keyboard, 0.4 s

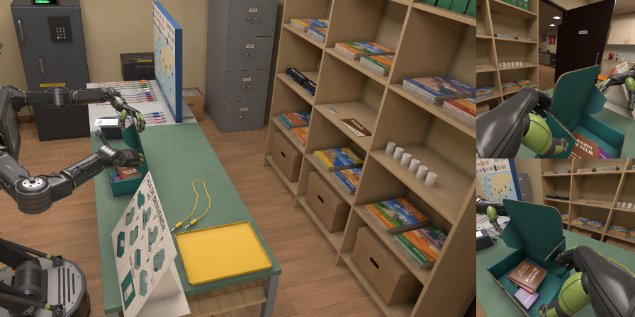R -393 879 1350, -34 79 51, 77 -8 64, 80, tips 15 0 124, 21 94 125, 4 95 125, -13 95 122, -28 96 106. L -422 855 1590, 13 67 -73, -95 29 10, 50, tips 15 -14 124, 21 -80 125, 4 -80 125, -12 -80 122, -27 -82 109. Base. Camera 1899, 4 52 85, 100 -7 0

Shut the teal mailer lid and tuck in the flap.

R> a17 f16 s6 i2 l2 L> a19 f13 s8 l4 x1 index 0 1 1
